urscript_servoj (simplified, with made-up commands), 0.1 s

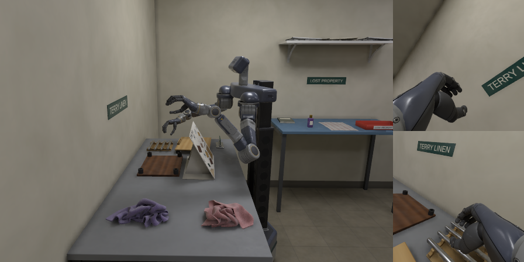R joints 99 74 -104 96 133 -25 -46, 488 -361 935, 38 43 -82, 89 7 45, 34, tips 15 22 124, 21 71 125, 4 72 125, -12 72 122, -28 74 109. L joints 66 53 -47 112 38 -34 14, 579 318 1246, 92 -8 -38, -37 4 -93, 34, tips 15 -22 124, 21 -71 126, 4 -71 125, -12 -72 122, -27 -74 109. Torso joints 564. Base. Camera 821 1857 1508, -24 -94 -24, -97 24 0
right: servoj([1.7310, 1.2830, -1.8136, 1.6735, 2.3191, -0.4399, -0.7949])
right: rq_move(164)
right: set_thumb([0.015, 0.022, 0.124])
right: set_index([0.021, 0.071, 0.125])
right: set_middle([0.004, 0.072, 0.125])
right: set_ring([-0.012, 0.072, 0.122])
right: set_little([-0.028, 0.074, 0.109])
left: servoj([1.1478, 0.9225, -0.8116, 1.9500, 0.6619, -0.5849, 0.2452])
left: rq_move(165)
left: set_thumb([0.015, -0.022, 0.124])
left: set_index([0.021, -0.071, 0.126])
left: set_middle([0.004, -0.071, 0.125])
left: set_ring([-0.012, -0.072, 0.122])
left: set_little([-0.027, -0.074, 0.109])
set_torso([0.564])
set_base([0.000, 0.000, 0.0000])

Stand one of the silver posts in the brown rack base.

right: servoj([1.7266, 1.4521, -2.0179, 1.7672, 2.2487, -0.1063, -0.5872])
right: rq_move(165)
right: set_little([-0.027, 0.074, 0.109])
left: servoj([1.1464, 0.9225, -0.8123, 1.9473, 0.6612, -0.5835, 0.2447])
left: rq_move(166)
left: set_thumb([0.015, -0.022, 0.125])
left: set_middle([0.004, -0.072, 0.125])
